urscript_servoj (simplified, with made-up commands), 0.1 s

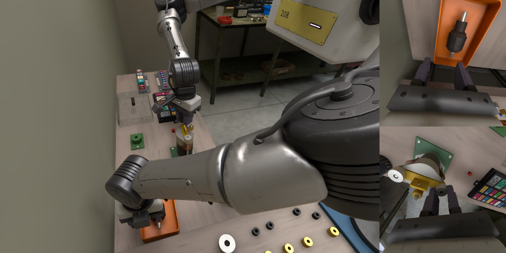R joints 73 16 -105 101 70 -75 57, 418 0 167, 0 0 -100, 55 -83 0, 21. L joints 78 31 -120 68 -86 53 -54, 589 265 101, 0 0 -100, -100 4 0, 50. Torso joints 525. Base. Camera 542 468 591, -21 -69 -69, -96 27 3
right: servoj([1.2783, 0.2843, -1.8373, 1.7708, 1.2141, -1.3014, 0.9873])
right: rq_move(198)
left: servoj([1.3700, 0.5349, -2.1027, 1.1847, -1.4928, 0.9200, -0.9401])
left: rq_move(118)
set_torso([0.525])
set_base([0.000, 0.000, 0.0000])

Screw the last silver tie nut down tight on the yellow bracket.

right: servoj([1.2694, 0.2857, -1.8256, 1.7729, 1.2080, -1.3124, 1.0821])
right: rq_move(158)
left: servoj([1.3709, 0.5347, -2.1025, 1.1853, -1.4927, 0.9208, -0.9394])
set_base([0.000, 0.000, -0.0001])
